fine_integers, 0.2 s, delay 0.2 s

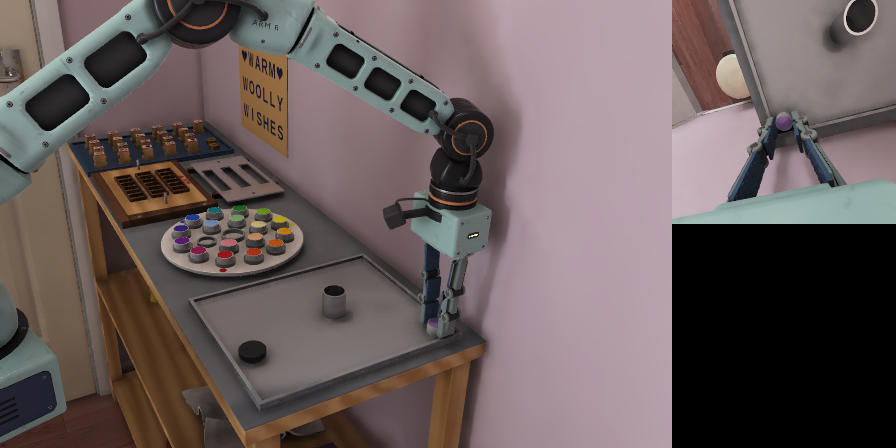R 572 -272 36, -1 1 -100, 25 97 1, 26. Camera -102 -724 568, 64 63 -44, 71 -70 3
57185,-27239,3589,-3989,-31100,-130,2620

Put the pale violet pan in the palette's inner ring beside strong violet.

56802,-25367,7019,-3955,-31104,-126,1636
